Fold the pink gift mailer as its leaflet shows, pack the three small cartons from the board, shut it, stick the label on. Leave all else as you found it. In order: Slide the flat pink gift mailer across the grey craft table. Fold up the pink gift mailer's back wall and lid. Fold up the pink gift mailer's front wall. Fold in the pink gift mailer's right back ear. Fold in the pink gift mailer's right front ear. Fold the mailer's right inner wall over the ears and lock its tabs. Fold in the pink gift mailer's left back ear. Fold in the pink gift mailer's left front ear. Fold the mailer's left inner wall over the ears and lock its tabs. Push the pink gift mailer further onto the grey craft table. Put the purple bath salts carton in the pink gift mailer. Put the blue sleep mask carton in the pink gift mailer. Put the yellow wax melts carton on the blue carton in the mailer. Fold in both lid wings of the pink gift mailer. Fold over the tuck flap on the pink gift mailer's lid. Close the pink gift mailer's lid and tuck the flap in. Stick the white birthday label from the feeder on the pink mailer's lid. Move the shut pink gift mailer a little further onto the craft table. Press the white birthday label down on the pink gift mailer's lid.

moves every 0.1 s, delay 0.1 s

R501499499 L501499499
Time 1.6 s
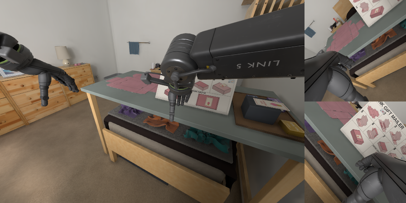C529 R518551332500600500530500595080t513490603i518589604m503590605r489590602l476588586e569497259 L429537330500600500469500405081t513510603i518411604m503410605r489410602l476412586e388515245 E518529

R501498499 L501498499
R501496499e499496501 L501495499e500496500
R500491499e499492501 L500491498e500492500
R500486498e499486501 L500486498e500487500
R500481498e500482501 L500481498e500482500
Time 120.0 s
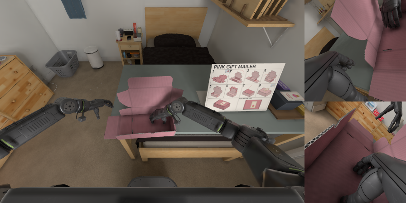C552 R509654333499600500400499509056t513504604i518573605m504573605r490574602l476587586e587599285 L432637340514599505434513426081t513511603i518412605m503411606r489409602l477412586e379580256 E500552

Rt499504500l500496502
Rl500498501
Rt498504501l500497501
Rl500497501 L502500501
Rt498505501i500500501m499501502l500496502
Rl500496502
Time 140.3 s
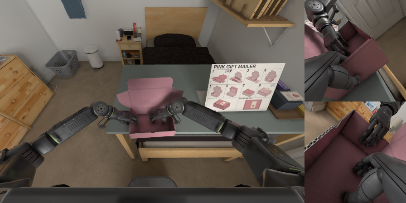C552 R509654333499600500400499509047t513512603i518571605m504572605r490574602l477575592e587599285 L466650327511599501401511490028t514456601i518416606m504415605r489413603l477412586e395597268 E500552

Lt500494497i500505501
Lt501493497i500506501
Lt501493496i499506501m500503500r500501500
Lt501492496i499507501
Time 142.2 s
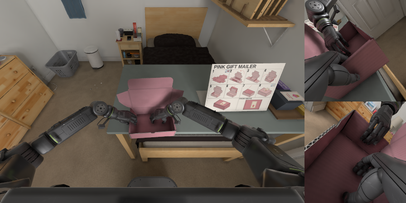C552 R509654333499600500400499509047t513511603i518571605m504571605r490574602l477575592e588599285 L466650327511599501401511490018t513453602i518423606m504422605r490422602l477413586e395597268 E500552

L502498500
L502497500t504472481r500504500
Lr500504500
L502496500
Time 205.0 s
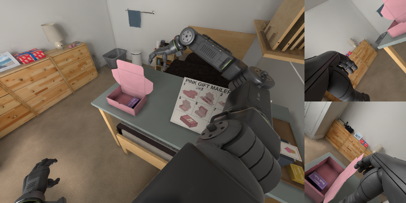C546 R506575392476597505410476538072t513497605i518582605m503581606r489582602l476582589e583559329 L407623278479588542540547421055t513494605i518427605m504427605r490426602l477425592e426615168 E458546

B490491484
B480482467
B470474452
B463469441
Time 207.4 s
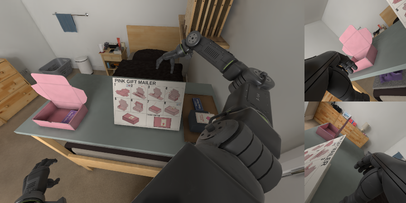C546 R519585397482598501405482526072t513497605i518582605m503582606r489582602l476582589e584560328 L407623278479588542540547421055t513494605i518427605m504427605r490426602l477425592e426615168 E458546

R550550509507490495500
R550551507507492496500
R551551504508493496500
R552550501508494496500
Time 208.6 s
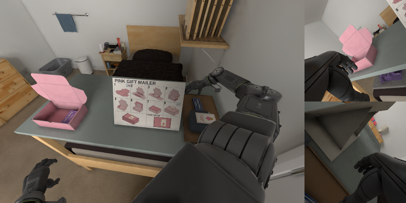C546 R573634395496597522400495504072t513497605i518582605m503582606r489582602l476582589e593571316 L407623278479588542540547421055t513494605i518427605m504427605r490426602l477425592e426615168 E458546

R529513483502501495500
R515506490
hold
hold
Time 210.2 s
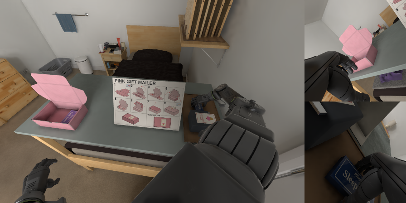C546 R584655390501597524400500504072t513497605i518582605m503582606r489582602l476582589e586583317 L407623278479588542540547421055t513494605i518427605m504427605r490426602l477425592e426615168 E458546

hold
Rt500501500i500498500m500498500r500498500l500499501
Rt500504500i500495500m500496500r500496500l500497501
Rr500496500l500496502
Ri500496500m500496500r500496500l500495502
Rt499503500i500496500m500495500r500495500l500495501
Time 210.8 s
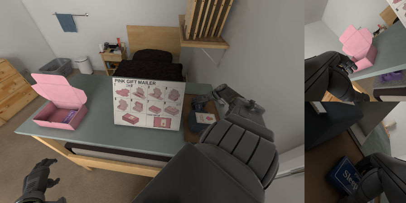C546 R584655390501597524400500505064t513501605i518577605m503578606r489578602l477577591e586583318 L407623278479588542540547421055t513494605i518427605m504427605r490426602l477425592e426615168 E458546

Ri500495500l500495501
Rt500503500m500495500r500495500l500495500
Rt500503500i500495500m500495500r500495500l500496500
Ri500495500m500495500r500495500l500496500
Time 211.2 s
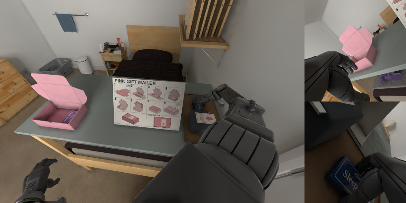C546 R584655390501597524400500505057t513503605i518572605m503573606r489573602l477571592e586583318 L407623278479588542540547421055t513494605i518427605m504427605r490426602l477425592e426615168 E458546

Rt500503500i500495500m500495500r500495500l500495500
Rt500498500i500495500m500495500r500495500
Rt500500499i500499500m500499500r500495500
Rt500506500i500499500m500500499r500499500
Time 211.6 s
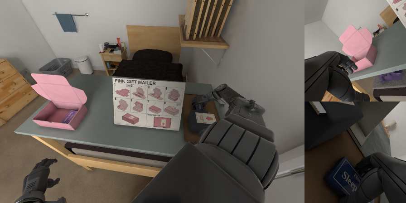C546 R584655390501597524400500505053t513502605i518568605m503568606r489567602l477566592e586584318 L407623278479588542540547421055t513494605i518427605m504427605r490426602l477425592e426615168 E458546

Rt500513500i500498500m500499499
Rt500513500i500495499m500497499r501498499
Rt500511500
Rt500512499i500492499m500494499l500498500
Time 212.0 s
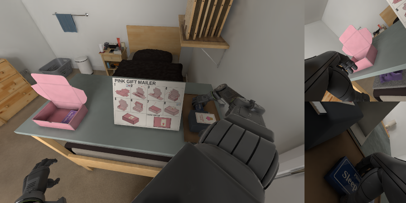C546 R584655390501597524400500505050t513505605i518568605m503568605r489568602l477566592e586583318 L407623278479588542540547421055t513494605i518427605m504427605r490426602l477425592e426615168 E458546

Rr500497500
hold
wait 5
R500496499
R501478499e515481494
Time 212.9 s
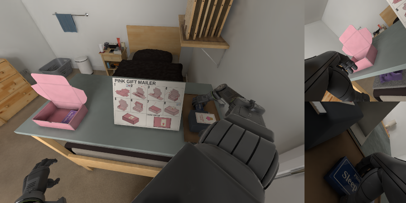C546 R584655390501597524400500505050t513504604i518567605m503567605r489567602l477564592e586583318 L407623278479588542540547421055t513494605i518427605m504427605r490426602l477425592e426615168 E458546

R499457500
R488447504499497501500
R474447509498494502500
R461453515498491502500
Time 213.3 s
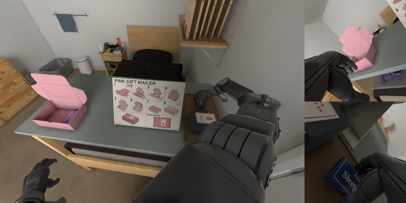C546 R581641392500597523400499502050t513504604i518567605m503567605r489567602l477564592e592573316 L406623278479588542540547421055t513494605i518427605m504427605r490426602l477425592e426615168 E458546

R455457520498491502500
R452458521498492502500
R452457520499494503500
R453455518500495503500
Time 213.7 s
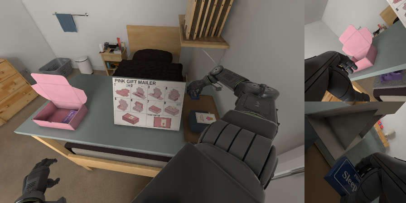C546 R568629398496598521400498494050t513504604i518567605m503567605r489567602l477564592e590569321 L407623278479588542540547421055t513494605i518427605m504427605r490426602l477425592e426615168 E458546

R453453516
R453452514501498502500t499513500m501497500
R453451511502500502500
R454450508503501502500
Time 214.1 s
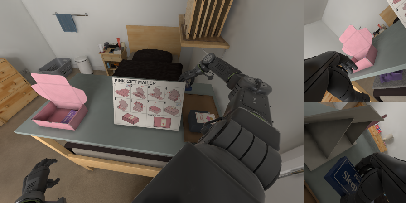C546 R552614404493598521401495490050t513504604i518567605m503567605r489567602l477564592e585566326 L407623278479588542540547421055t513494605i518427605m504427605r490426602l477425592e426615168 E458546

R454449505503502502500
R455449501503503503500
R455448498504504503500
R456448493504504504500e499489503
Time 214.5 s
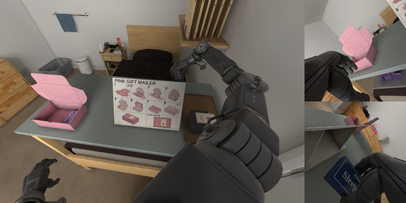C546 R537598406492597524400494492050t513504604i518567605m504567605r489567602l477564592e582564329 L407623278479588542540547421055t513494605i518427605m504427605r490426602l477425592e426615168 E458546

R457448488504504504500
R458449482503503505500
R461453478503502506500
R472466482
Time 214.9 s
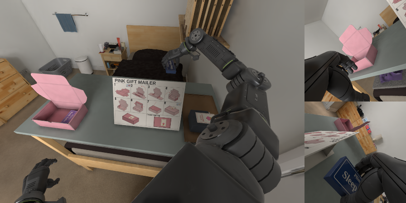C546 R522580401489595529401489497050t513504604i518567605m504567605r489567602l477564592e583560329 L407623278479588542540547421055t513494605i518427605m504427605r490426602l477425592e426615168 E458546

hold
hold
R499498498500500501500
hold
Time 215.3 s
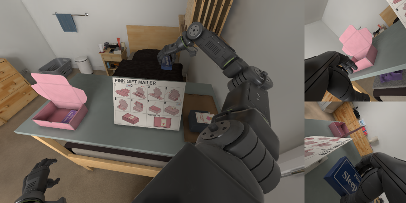C546 R518575399487595530401487497050t513504604i518567605m504567605r489567602l477564592e583559329 L407623278479588542540547421055t513494605i518427605m504427605r490426602l477425592e426615168 E458546

hold
B502502503
B506508513
B512517528
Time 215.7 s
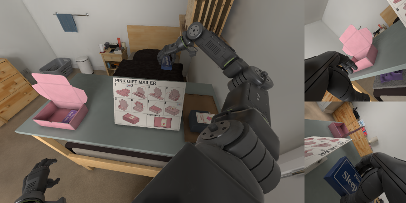C546 R517575399486595529401486497050t513504604i518567605m504567605r489567602l477564592e583559329 L406623278478588542540547421055t513494605i518427605m504427605r490426602l477425592e425615168 E458546

B517525542
B522533554
B526539563
B529543570
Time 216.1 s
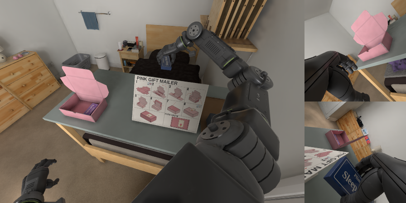C546 R517575399486595529401486497050t513504604i518567605m504567605r489567602l477564592e587559327 L406623277479588542540547421055t513494605i518427605m504427605r490426602l477425592e426615169 E458546

B530545573
B529545573
B528543570
B526540565
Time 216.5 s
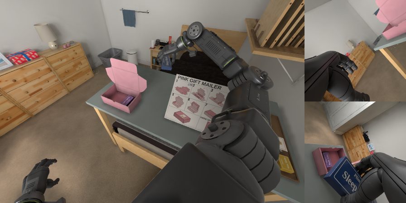C546 R518575399486595529401487497050t513504604i518567605m504567605r489567602l477564592e589559327 L407623277479588542540547421055t513494605i518427605m504427605r490426602l477425592e428615170 E458546

B523534556
B518527545
B513519532
B507510517
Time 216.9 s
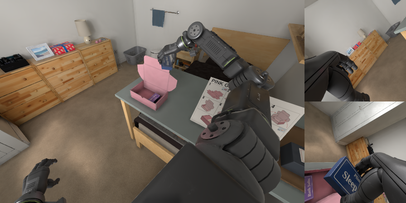C546 R518575399487595529401487497050t513504604i518567605m504567605r489567602l477564592e587558328 L408623278479588542540547421055t513494605i518427605m504427605r490426602l477425592e428615169 E458546

hold
hold
hold
hold
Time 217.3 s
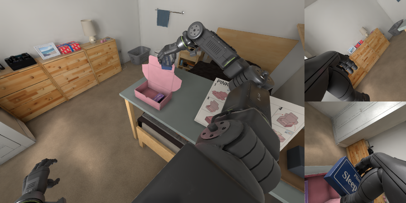C546 R518575399486595529401486497050t513504604i518567605m504567605r489567602l477564592e583558329 L407623278479588542540547421055t513494605i518427605m504427605r490426602l477425592e426615168 E458546

hold
hold
hold
hold
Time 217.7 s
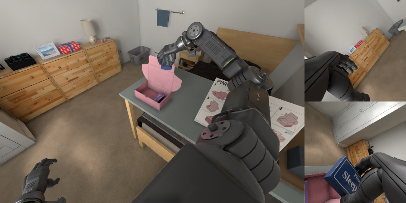C546 R518575399486595529401487497050t513504604i518567605m504567605r489567602l477564592e583559329 L407623278479588542540547421055t513494605i518427605m504427605r490426602l477425592e426615168 E458546

R486516499501506498500
R471534501501512497500
R462549502501518496500
R462556505500520496500
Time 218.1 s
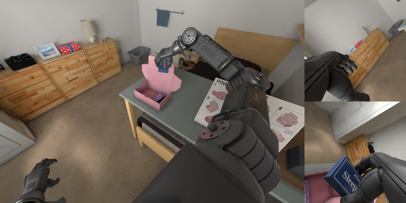C546 R512582400491595531401489505050t513504604i518567605m504567605r489567602l477564592e582560330 L407623278479588542540547421055t513494605i518427605m504427605r490426602l477425592e426615168 E458546

R467559509499522497500
R471561513497522498500t501513500i500494500m499496499
R475561517497522499500
R476561521496522499500
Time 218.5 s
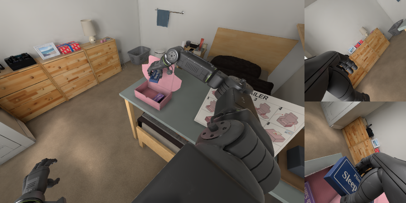C546 R503601403502596529405493529050t513504605i518567605m503567605r489567602l477564592e576570332 L407623278479588542540547421055t513494605i518427605m504427605r490426602l477425592e426615168 E458546

R476559526496521499500
R475557529496520498500
R474556531497519497500t499512499
R474556530498516497500
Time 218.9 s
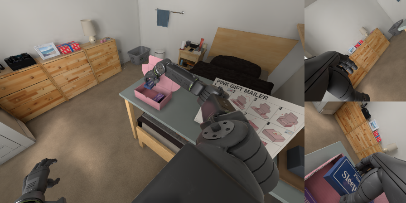C546 R495621412509597522414496550050t514505605i518567606m503567605r489567602l477564592e562581335 L407623278479588542540547421055t513494605i518427605m504427605r490426602l477425592e426615168 E458546

R480559522499511497500
R488562513
R496560505
R500553502
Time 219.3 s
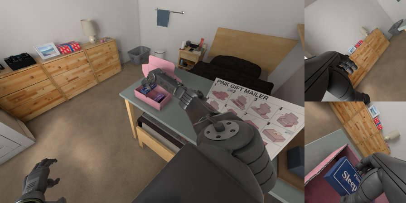C546 R489641419514597519420500560050t514504604i518567606m503567605r489567602l477564592e544588336 L407623278479588542540547421055t513494605i518427605m504427605r490426602l477425592e427615168 E458546

R502542500
R502531499
R501519499t498512499
hold
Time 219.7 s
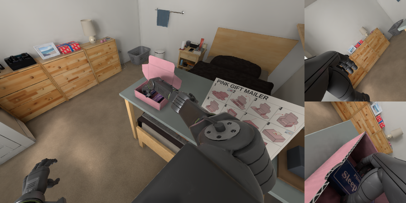C546 R490654420514597519420500561050t514504604i518567606m503567605r489567602l477564592e535591335 L407623278479588542540547421055t513494605i518427605m504427605r490426602l477425592e427615168 E458546

R500502499500501500500
hold
hold
hold
Rt500506501i500497500m500498500r500499500
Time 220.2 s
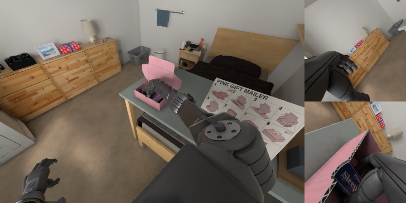C546 R490656420514597519421500561050t513504604i518567605m503567605r489567602l477564592e533591335 L407623278479588542540547421055t513494605i518427605m504427605r490426602l477425592e426615168 E458546

Rt501500500i501500500m500499500r500499500
Rt500499500i500501500m500501500r500501500l500501500
Rt500499500i500502500m500502500r500502500l500502500
Rt499499500i500503500m500503500r500503500l500503500
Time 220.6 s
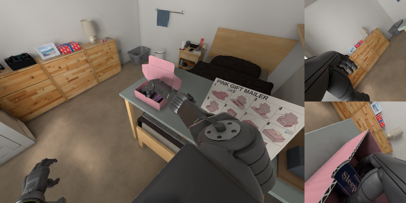C546 R490656420514597519421500561053t513502604i518567605m503568605r489567602l477564592e533591335 L407623278479588542540547421055t513494605i518427605m504427605r490426602l477425592e426615168 E458546

Rt499498500i500504500m500503500r500504500l500504500
Rt500493500i500513500m500511500r500511500l500510500
Rt500494500i500516499m500511500r500512500l500513498
Rt500497500i500516498
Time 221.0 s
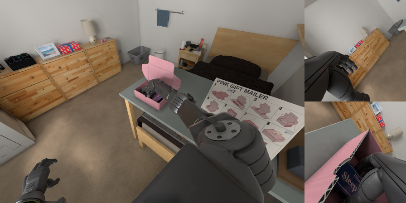C546 R490656420515597519421500561065t513498604i518575606m503575606r489575603l476573592e533591335 L407623278479588542540547421055t513494605i518427605m504427605r490426602l477425592e426615168 E458546

Rt500502500i500507499l500506498
Ri500499500
Ri500495501m501500500
R500487498l500502499
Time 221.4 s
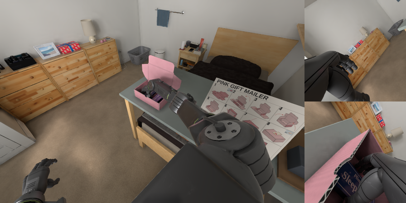C546 R490656420515597519421500561072t513498604i518584605m503580605r489581602l477580590e533591335 L407623278479588542540547421055t513494605i518427605m504427605r490426602l477425592e426615168 E458546

R500467498
R500448497
R499437497
R505437490499503501500
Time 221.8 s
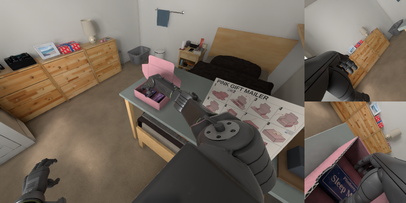C546 R489643420515597519421500561070t513498604i518581605m504580605r489581602l477580590e541589336 L407623278479588542540547421055t513494605i518427605m504427605r490426602l477425592e426615168 E458546

R514444480496508502500e541485502
R523453469494513504500
R529461459492517505500
R531466452492520506500
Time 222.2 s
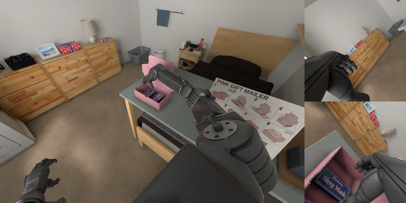C546 R494628414514598514427500568070t513498604i518581605m504580605r489581602l477580590e552586336 L407623278479588542540547421055t513494605i518427605m504427605r490426602l477425592e427615168 E458546

R531469448492521506500
R528470445492521507500
R524471443492521507500
R520471442492522507500
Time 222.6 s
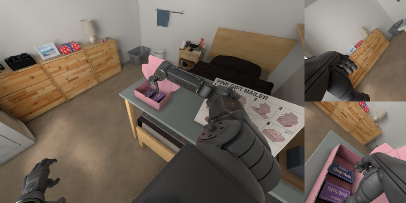C546 R504617395507600503447502585070t513498604i518581605m504580605r489581602l477580590e575577330 L407623278479588542540547421055t513494605i518427605m504427605r490426602l477425592e426615168 E458546

R515471442491522506500
R511470443491521506500
R507469444490521506500
R505474454491517506500
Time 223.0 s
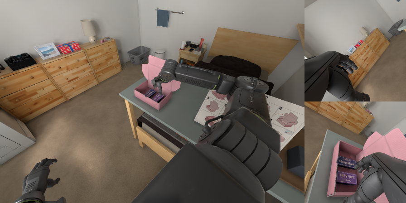C546 R508608379501600494466505594070t513498604i518581605m504580605r489581602l477580590e584566327 L407623278479588542540547421055t513494605i518427605m504427605r490426602l477425592e426615168 E458546

R503483470494511504500
R501492485
hold
hold
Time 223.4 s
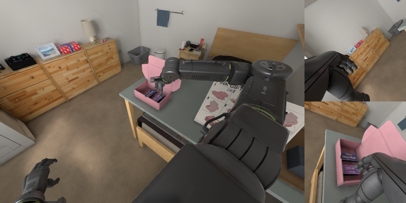C546 R509603369495599489478510597070t513498604i518581605m504580605r489581602l477580590e588551326 L407623278479588542540547421055t513494605i518427605m504427605r490426602l477425592e426615168 E458546

hold
hold
hold
B500500498
B502501493
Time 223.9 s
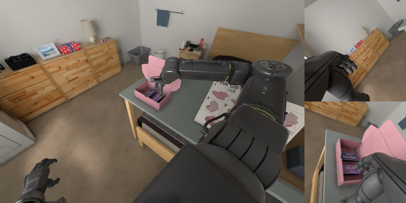C546 R509603369495599488478511597070t513498604i518581605m504580605r489581602l477580590e588551326 L407623278479588542540547421055t513494605i518427605m504427605r490426602l477425592e426615168 E458546

B503502484
B505503475
B507504467
B509505460
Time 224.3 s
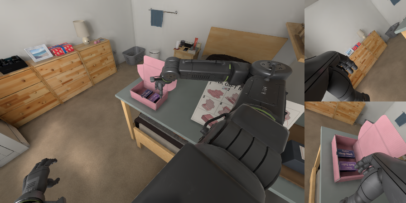C546 R508603369495599488478511597070t513498604i518581605m504580605r489581602l477580590e587551327 L407623278479588542540547421055t513494605i518427605m504427605r490426602l477425592e427615167 E458546

B510506453
B512507446
B513508439
B514508433
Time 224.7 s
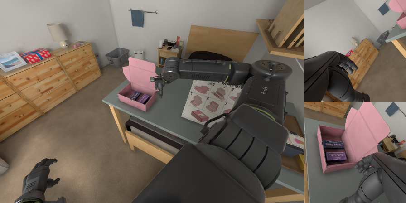C546 R508603369495599488478511597070t513498604i518581605m504580605r489581602l477580590e586551328 L407623278479588542540547421055t513494605i518427605m504427605r490426602l477425592e428615166 E458546

B515509429
B517509425
B517509422
B518510419
